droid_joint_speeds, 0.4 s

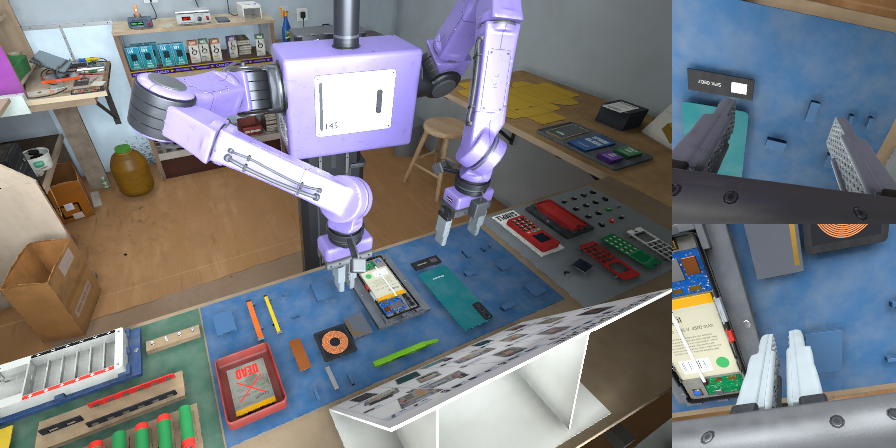R joints 109 36 57 109 77 77 37, 461 -129 49, 0 0 -100, 13 -99 0, 12. L joints 150 -1 15 122 -4 -34 40, 413 159 73, 0 -1 -100, -12 99 -1, 82. Torso joints 730. Base. Camera 954 -294 618, -75 22 -62, 28 96 0

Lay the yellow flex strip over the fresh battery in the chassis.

[0.18, 0.54, -0.26, 0.06, -0.05, 0.04, -0.51, 0.82, 0.00, 0.00, 0.00, 0.00, 0.00, 0.00, 0.00, 0.13, 0.000, 0.000, 0.000, 0.000]
